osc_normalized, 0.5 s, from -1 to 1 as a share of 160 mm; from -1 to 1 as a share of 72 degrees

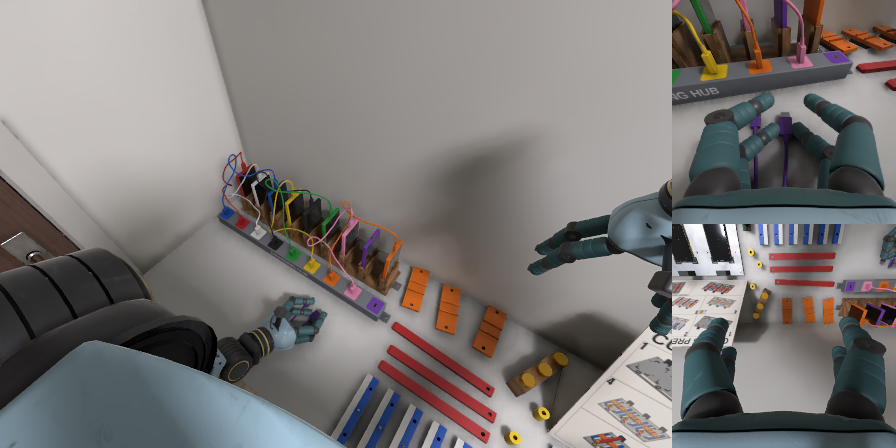R 453 -110 427, 0 0 -100, 0 100 0, 112, tips 19 -66 131, 19 66 131, -19 66 131, -19 -66 131. L 349 278 27, 90 -23 -36, -24 -97 0, 30, tips 19 28 131, 19 -18 131, -19 -12 129, -19 16 131. Base. Camera 115 44 773, 52 36 -78, 57 -82 0

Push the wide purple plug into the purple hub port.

[0.000, 0.000, 0.000, 0.000, 0.000, 0.000, -1.00, 0.000, 0.000, 0.000, 0.000, 0.000, 0.000, 0.000, 0.000, 0.000, 0.000, 0.000, 0.000, 0.026, 0.042, 0.113, 0.094, 0.194, -0.143, 0.47, 0.000, 0.000, 0.000, 0.000, 0.000, 0.000, 0.000, 0.000, 0.000, 0.000, 0.000, 0.000, 0.000, 0.000, 0.000]
